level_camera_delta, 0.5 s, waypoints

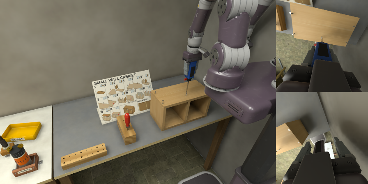R 630 481 1037, 0 100 -1, 99 0 17, 80. L 295 478 886, 1 100 -2, 93 0 37, 46. Base. Camera 1659, -1 57 82, 100 2 0

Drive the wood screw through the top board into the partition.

R501500500 L500512498500500500491 B500500500
